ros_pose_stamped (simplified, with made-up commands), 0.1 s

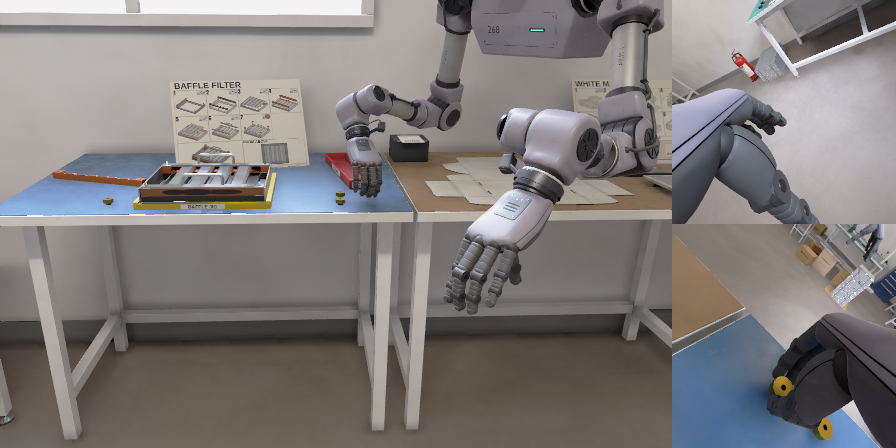R 309 -227 813, 0 0 -100, 27 96 0, 18, tips 14 29 124, 22 61 125, 5 63 125, -12 57 122, -30 58 110. L 593 425 885, 0 0 -100, -100 0 0, 96, tips 15 12 123, 26 -105 124, 5 -106 125, -16 -106 122, -40 -102 103. Base. Camera 1141 883 1225, -51 -79 -34, -84 54 1
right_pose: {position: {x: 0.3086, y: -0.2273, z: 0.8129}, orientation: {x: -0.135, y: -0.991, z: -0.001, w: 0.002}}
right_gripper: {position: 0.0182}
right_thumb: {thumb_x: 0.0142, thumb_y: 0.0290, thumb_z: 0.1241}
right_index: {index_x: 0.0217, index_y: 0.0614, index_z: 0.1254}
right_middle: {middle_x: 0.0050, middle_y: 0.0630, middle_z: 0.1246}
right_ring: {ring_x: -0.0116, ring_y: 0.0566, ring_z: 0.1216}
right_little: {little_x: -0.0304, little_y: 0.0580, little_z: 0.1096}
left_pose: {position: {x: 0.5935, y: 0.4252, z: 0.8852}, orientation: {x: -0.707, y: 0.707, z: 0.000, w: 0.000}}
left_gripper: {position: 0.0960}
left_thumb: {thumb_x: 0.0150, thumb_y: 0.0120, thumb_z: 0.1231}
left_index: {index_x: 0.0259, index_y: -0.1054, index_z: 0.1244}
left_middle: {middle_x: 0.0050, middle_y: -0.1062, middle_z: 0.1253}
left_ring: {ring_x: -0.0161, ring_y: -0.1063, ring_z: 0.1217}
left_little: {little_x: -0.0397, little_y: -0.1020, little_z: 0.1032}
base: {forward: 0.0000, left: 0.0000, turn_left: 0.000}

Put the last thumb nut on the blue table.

right_pose: {position: {x: 0.3085, y: -0.2281, z: 0.7990}, orientation: {x: -0.135, y: -0.991, z: 0.000, w: 0.002}}
right_gripper: {position: 0.0032}
right_thumb: {thumb_x: 0.0163, thumb_y: 0.0445, thumb_z: 0.1196}
right_index: {index_x: 0.0212, index_y: 0.0550, index_z: 0.1229}
right_middle: {middle_x: 0.0050, middle_y: 0.0565, middle_z: 0.1220}
right_ring: {ring_x: -0.0118, ring_y: 0.0566, ring_z: 0.1215}
right_little: {little_x: -0.0300, little_y: 0.0574, little_z: 0.1092}
left_pose: {position: {x: 0.5938, y: 0.4245, z: 0.8851}, orientation: {x: -0.707, y: 0.707, z: 0.000, w: 0.000}}
base: {forward: 0.0001, left: 0.0001, turn_left: 0.001}
